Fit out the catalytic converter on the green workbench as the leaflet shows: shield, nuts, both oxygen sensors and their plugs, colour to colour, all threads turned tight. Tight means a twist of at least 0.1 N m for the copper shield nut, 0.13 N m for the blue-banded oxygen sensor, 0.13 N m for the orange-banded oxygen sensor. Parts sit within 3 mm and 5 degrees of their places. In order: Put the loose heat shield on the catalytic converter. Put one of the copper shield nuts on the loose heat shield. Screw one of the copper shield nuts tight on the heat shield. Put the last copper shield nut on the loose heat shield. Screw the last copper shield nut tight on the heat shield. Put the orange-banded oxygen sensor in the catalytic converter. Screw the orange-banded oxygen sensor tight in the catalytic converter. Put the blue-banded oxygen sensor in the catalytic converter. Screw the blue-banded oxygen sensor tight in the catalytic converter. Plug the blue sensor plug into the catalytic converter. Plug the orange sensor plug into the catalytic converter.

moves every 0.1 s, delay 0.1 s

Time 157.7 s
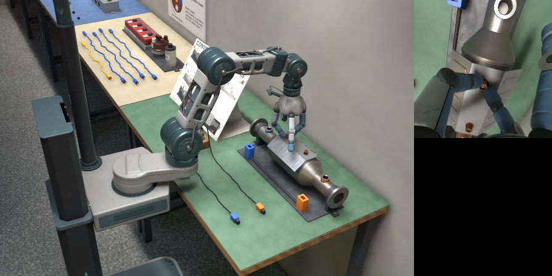C535 R571743603499600495597500477008t500486656i607500651m500514657r394500651e505665580

R500500499504554498500i494500503
R499500499503554498500i494500503r505500503
R499500500502554499500i494500503r504500502
R500500500501554499500
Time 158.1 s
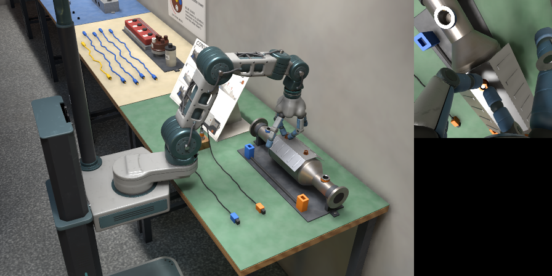C535 R571743602500600500552500415008t500486656i600500655m500514657r401500655e504664580

R500500500500554499500
R499500500500554497500
R499500500500554495500
R499500501498553494500
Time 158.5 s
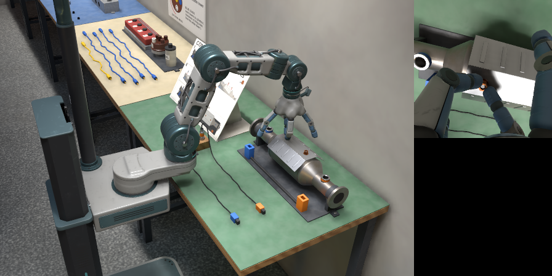C535 R571743602504600499476500403008t500486656i597500656m500513657r402500655e500663583

R499500501497550495500
R499500501498532496500
R500501500499512498500
R500501500
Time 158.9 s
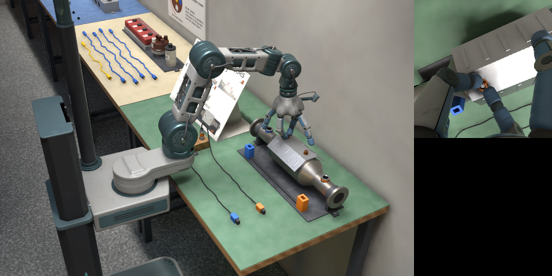C535 R570743602507600494434500425008t500486657i597500656m500513657r402500655e498663587

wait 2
Rt500503499m500495498
Rt500499500m500499500
Rt500498500m500502500
Rt500496500m500504500
Rt500496500m500505500
Ri502500499m500505500r498500499
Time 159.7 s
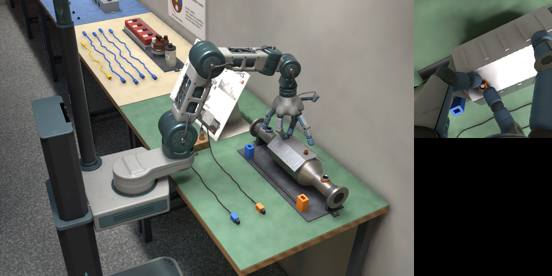C535 R570743603507600494434500425013t500483656i597500656m500515656r402500655e498663587

Rt500497500
Rm500504501
R500500500501488502500t500497501
R501499499502468504500m500503501
